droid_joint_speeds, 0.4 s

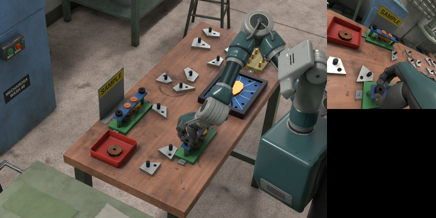R joints 116 15 -111 128 -107 86 -49, 407 33 87, -2 1 -100, 95 -30 -2, 18, tips 15 31 123, 23 65 124, 6 64 124, -10 40 60, -21 40 54. Torso joints 640. Base. Camera -361 1112 1347, 48 -59 -65, -76 -65 3

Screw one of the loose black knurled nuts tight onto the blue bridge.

[-0.15, -0.38, 0.05, -0.77, 1.06, 0.60, 1.45, 0.96, 0.000, 0.000, 0.000, 0.000, 0.000, 0.000, 0.000, 0.000, 0.000, 0.000, 0.003, -0.004, 0.000, 0.001, -0.003, 0.000, 0.000, 0.000, 0.000]
